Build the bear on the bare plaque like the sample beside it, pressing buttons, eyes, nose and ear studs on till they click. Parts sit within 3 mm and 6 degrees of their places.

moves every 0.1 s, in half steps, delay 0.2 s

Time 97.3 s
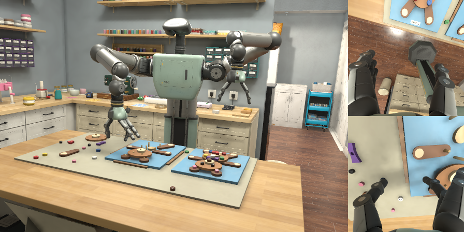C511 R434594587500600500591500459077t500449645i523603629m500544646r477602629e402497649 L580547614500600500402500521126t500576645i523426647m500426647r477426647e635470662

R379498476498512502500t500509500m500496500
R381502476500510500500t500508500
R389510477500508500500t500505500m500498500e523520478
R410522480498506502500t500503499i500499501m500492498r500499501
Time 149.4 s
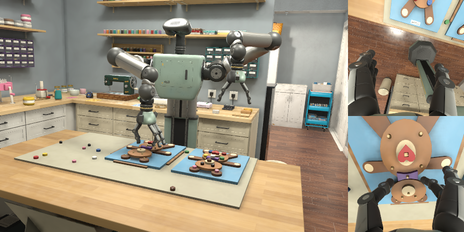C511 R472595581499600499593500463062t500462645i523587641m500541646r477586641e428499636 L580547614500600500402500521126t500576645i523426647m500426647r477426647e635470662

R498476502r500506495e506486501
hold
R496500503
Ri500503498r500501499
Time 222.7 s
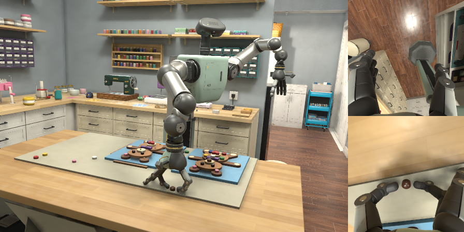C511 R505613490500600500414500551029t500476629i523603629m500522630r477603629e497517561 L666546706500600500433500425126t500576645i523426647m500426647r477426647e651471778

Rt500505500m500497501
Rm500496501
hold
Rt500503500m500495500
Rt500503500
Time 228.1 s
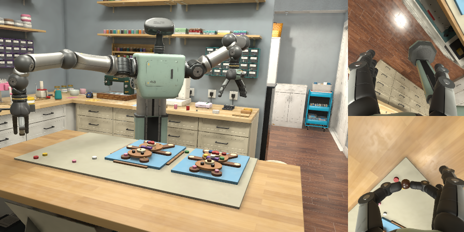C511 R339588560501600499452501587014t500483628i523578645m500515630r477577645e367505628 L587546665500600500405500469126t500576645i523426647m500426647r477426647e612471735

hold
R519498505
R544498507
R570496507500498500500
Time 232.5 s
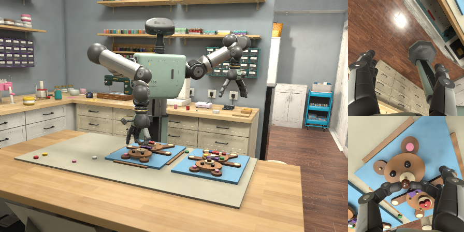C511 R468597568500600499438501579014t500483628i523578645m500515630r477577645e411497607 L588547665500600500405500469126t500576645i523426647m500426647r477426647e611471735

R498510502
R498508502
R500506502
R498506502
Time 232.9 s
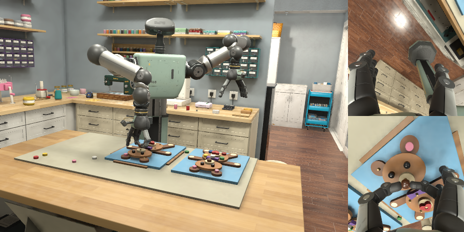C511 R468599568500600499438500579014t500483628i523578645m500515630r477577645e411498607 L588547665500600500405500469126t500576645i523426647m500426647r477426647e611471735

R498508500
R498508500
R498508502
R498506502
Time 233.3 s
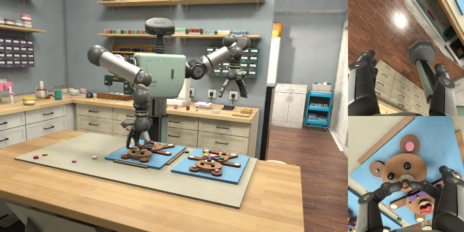C511 R468601568500600499438500579014t500483628i523578645m500514630r477577645e411500607 L588547665500600500405500469126t500576645i523426647m500426647r477426647e611471735

hold
hold
Rt500502499m500496498
Rt500501500m500499500
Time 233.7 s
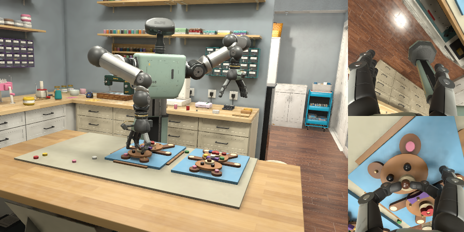C511 R468603568500600499438500579014t500483628i523578645m500514630r477577645e412500607 L588547665500600500405500469126t500576645i523426647m500426647r477426647e611471735

Rt500499500m500501500
hold
Rt500499500
Rt500499500m500501500
Rt500496500m500503500
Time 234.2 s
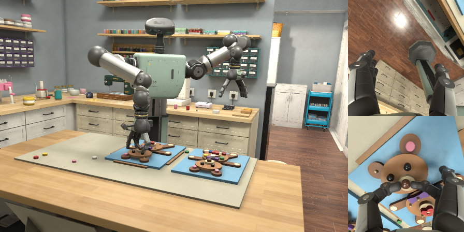C511 R468602568500600499438500579017t500481629i523578645m500516630r477577645e412500607 L588547665500600500405500469126t500576645i523426647m500426647r477426647e612471735

Rt500495500m500505500
Ri500502499m500504500r500502499
Rt500498500i500512493r500512494
Ri500517491r500517491
R496496501i500517490r500516490
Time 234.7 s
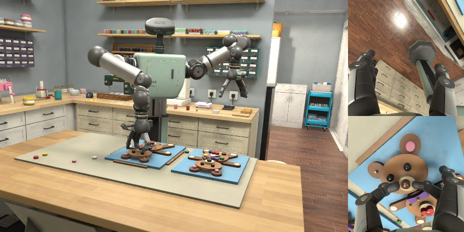C511 R468603568500600499438500579026t500477628i523579645m500520630r477578645e412500607 L588547665500600500405500469126t500576645i523426647m500426647r477426647e611471735

R496494499r500511493
R498488498i500506495r500508494
R498482500r500506495
R498476502r500504496
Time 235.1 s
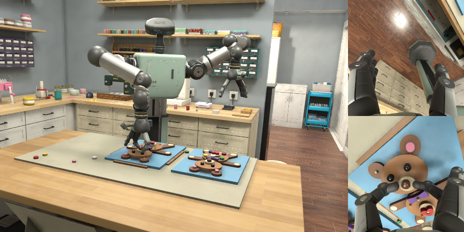C511 R468602568500600499438500579026t500477628i523596635m500521630r477595635e411500607 L588547665500600500405500469126t500576645i523426647m500426647r477426647e611471735

R499476504i500504497
R498484502r500504496
R498494502i500504496r500504496
Ri500504497
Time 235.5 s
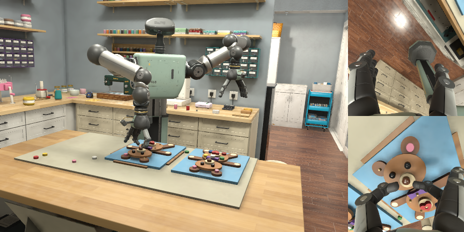C511 R468598567500600499438501579026t500477628i523597634m500521630r477598633e411498607 L588547665500600500405500469126t500576645i523426647m500426647r477426647e611471735

hold
Rt500502500m500498500r500505496
Rt500505500m500495500
hold
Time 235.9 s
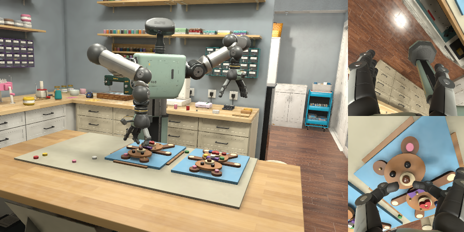C511 R468597567500600499438501579026t500477628i523602630m500521630r477598633e411498607 L588547665500600500405500469126t500576645i523426647m500426647r477426647e612471735

R500500500m500495500
Rt500503500m500495500
Rt500503500m500495500
Rt500503500m500495500
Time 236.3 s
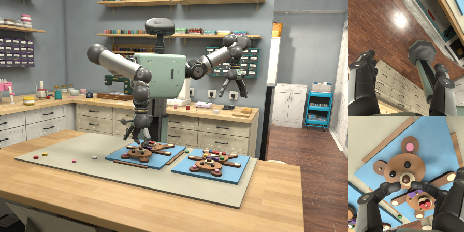C511 R468597567500600499438501579018t500481628i523602629m500516630r477601630e411498607 L588547665500600500405500469126t500576645i523426647m500426647r477426647e611471735

R498500502t500504500m500495500
R498502502t500504500m500495500
R498504502t500504500m500495500
R498506500t500504500m500495500
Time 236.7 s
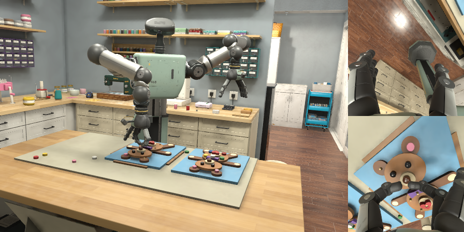C511 R468598567500600499438500579008t500484629i523602629m500510630r477602630e411498607 L588547665500600500405500469126t500576645i523426647m500426647r477426647e611471735

R498516500t500504500
R498524502t500505500
R498526502t500500499m500500501
R496532503502498500500t500502498i500498502m500495498r500499500
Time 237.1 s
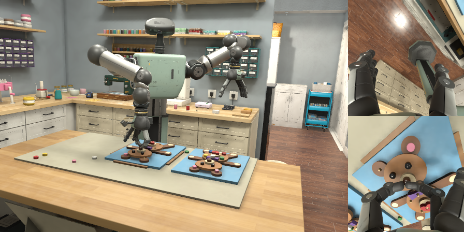C511 R468599567500600499438501579000t500488629i523602629m500505630r477602630e411499607 L588546665500600500405500469126t500576645i523426647m500426647r477426647e611471735

Ri500495504m500495499r500498501
R497524505r500498502
R497510505
R497500505i500496503m500496502r500501499
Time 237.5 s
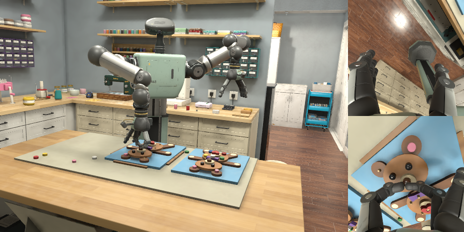C511 R468601567501600499438501578000t500488626i523599632m500505626r477598634e412500607 L588547665500600500405500469126t500576645i523426647m500426647r477426647e611470734

R497498505
hold
Rr500498501
Ri500499501r500497502
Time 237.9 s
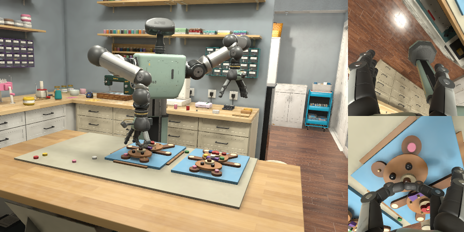C511 R468600567500600500438500578000t500488627i523596635m500503627r477598634e411500607 L588547665500600500405500469126t500576645i523426647m500426647r477426647e611471735

R496498503
R488484504t500498500i500502499m500505501r500501499
R474470502500498500500t500491502i500506495m500514502r500505496
R443470501500496500500t500487501i500507494m500519502r500507494
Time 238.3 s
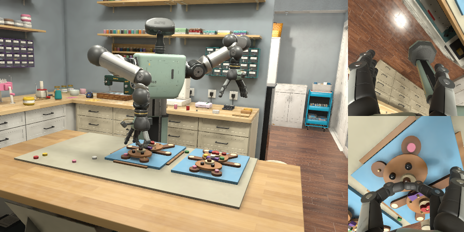C511 R468600567500600500438500578000t500488628i523594636m500503628r477595635e411499607 L588547665500600500405500469126t500576645i523426647m500426647r477426647e611471735

R413480501500494500500t500488502m500517502r500506495e438482520
R391490501500490500500t500492501m500510501
R381496500500488500500t500496500
R377500501500488500500
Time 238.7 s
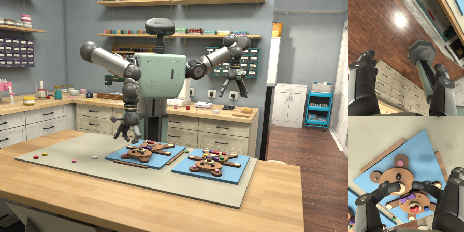C511 R453594567500600500435500576026t500477629i523598633m500521631r477601630e401496610 L588547665500600500405499469126t500576645i523426647m500426647r477426647e612471735

R376498499500486500500
R379500501500486500500
R378498499500486500500e439502540
R376498499498486502500
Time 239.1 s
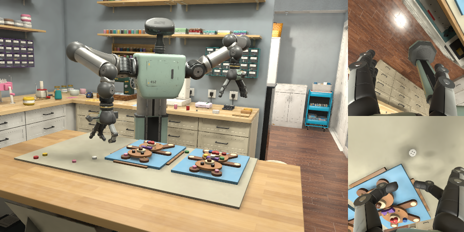C511 R427594567501600500427501569031t500475629i523598633m500523631r477602629e383496618 L588546665500600500405500469126t500576645i523426647m500426647r477426647e611471735

R379498501498486502500
R379500501500486502500
R380500498500486500500e459526533
R381500500500488500500e466520530
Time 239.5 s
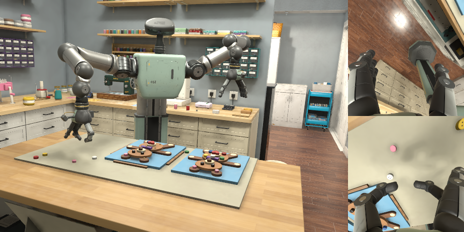C511 R396594566501600500420500559031t500474629i523598633m500523631r477602629e366498629 L588546665500600500405500469126t500576645i523426647m500426647r477426647e611471735

R381504502500488502500e475514524
R387510499498490502500e480522517
R401522499498492502500e489522508
R427540501e498522498
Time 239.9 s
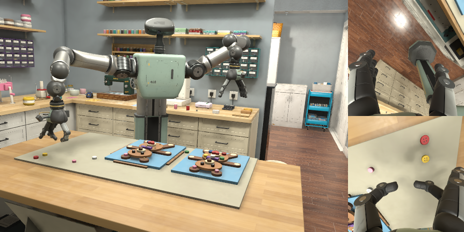C511 R374595566501600500415501553031t500474629i523598633m500523631r477602629e360502635 L588546665500600500405500469126t500576645i523426647m500426647r477426647e611471735

R460550502500498502500e503530491
R482548503
R496534501
R502514502498500500500
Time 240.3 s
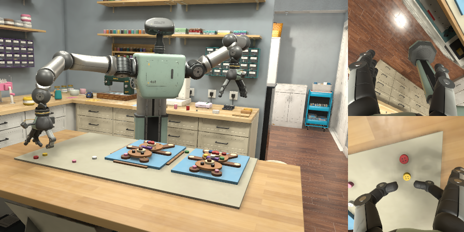C511 R360605566500600501413500550031t500474629i523598633m500523631r477602629e359508635 L587546665500600500405500469126t500576645i523426647m500426647r477426647e611470735

R503502504
hold
hold
hold
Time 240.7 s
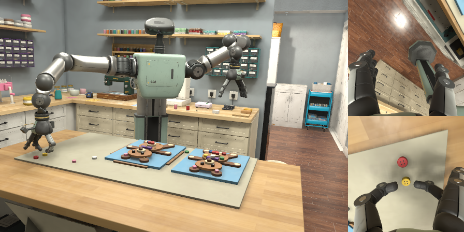C511 R359608566500600500413500550031t500474629i523598633m500523631r477602629e359510635 L588546665500600500405500469126t500576645i523426647m500426647r477426647e612470735

hold
R502496502
R505496503
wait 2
R500498502
hold
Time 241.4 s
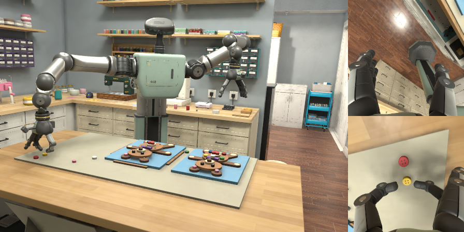C511 R360608566500600500413500550031t500474629i523598633m500523631r477602629e359510635 L588546665500600500405500469126t500576645i523426647m500426647r477426647e612470735

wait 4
R501504506
R502510510500502500500
R502514510
R501514504e498514498
R500514502
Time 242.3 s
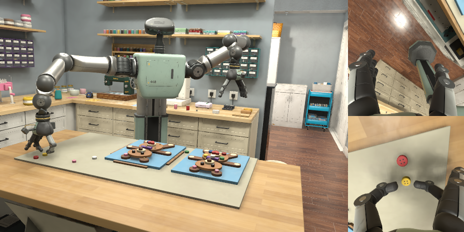C511 R360610567500600500414500551031t500474629i523598633m500523631r477602629e359510635 L588546665500600500405500469126t500576645i523426647m500426647r477426647e612470735

R501510504
R502506502
hold
R502502502
